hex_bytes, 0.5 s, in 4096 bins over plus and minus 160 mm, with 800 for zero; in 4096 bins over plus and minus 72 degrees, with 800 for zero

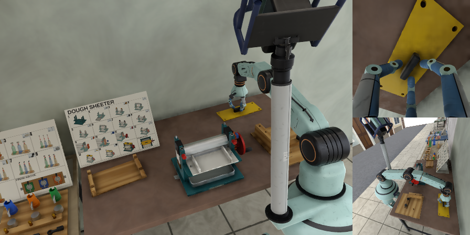R 286 945 1427, 0 100 -1, -35 1 94, 43, tips 0 -30 147, 26 15 147, -25 15 147. Base. Camera 978, -5 57 82, 100 10 0

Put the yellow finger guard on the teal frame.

8017FF871800800800CD780088080179C7CA7F686D7C5801800800800
